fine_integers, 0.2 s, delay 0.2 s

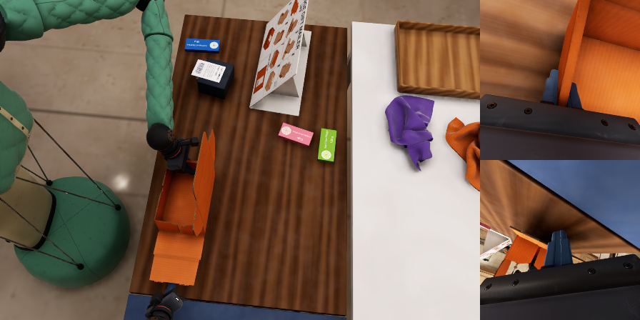R 644 -311 40, 0 71 -70, -71 -49 -50, 0. L 645 99 27, 43 -11 -89, -1 -99 12, 9. Base. Camera 876 -509 1480, -4 42 -91, 99 11 0
64449,-31058,3992,-22008,9213,3794,0,64506,9916,2741,29457,219,6707,885,0,0,0

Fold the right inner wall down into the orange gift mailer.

63945,-25832,7405,-22209,8649,3174,2581,64539,9476,2206,30521,-200,7154,0,2,-2,0
